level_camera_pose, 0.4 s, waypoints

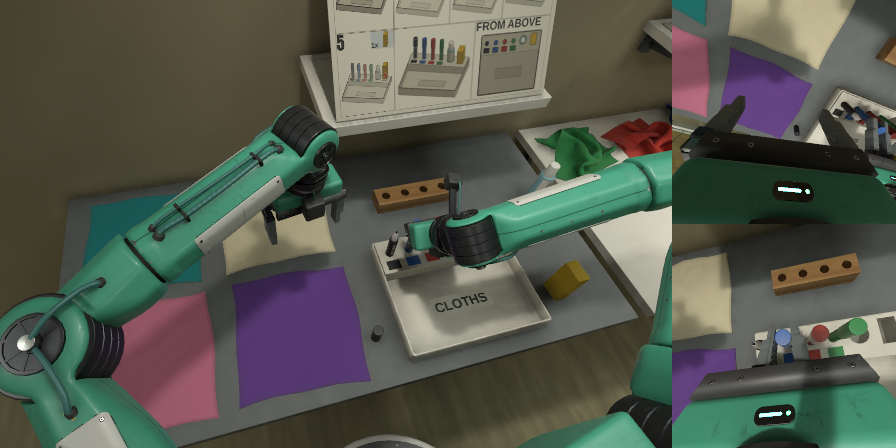R 208 673 463, -18 77 62, 96 1 27, 20. L -18 594 403, 0 100 0, 90 0 43, 110. Base. Camera 1601, 5 82 57, 100 -6 0
R552668366482577562596501527020 L495649351500600500590500543110 B500500500

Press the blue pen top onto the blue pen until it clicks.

R552666366482577561596501527000 L495648351500600500590500543110
